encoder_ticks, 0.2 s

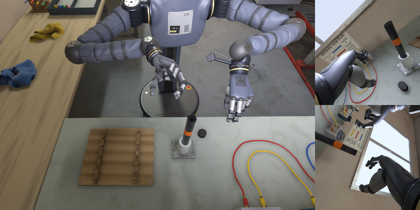R joints 81 52 -75 131 1 -66 3, 585 -155 1089, 92 -39 -7, 40 89 20, 64, tips 15 7 124, 24 86 125, 6 86 126, -10 40 64, -21 39 58. L joints 92 39 -85 110 43 -66 67, 617 80 971, 34 -10 -94, -91 20 -35, 63, tips 15 -8 124, 24 -86 125, 6 -87 125, -10 -40 66, -22 -39 60. Torso joints 576. Base. Camera 927 -221 1530, -56 7 -83, 14 99 -1
2966,2636,1195,3544,2060,1300,2083,64,15,7,124,24,86,125,6,86,126,-10,40,64,-21,39,58,3090,2496,1085,3296,2532,1297,2812,63,15,-8,124,24,-86,125,6,-87,125,-10,-40,66,-22,-39,60,576,0,0,2048

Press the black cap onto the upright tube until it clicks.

2970,2669,1264,3553,2191,1284,2162,64,15,7,124,24,86,125,6,86,125,-10,40,65,-21,39,59,3061,2486,1075,3300,2516,1275,2838,64,15,-8,124,24,-86,125,6,-87,125,-10,-40,66,-22,-39,60,576,0,0,2048
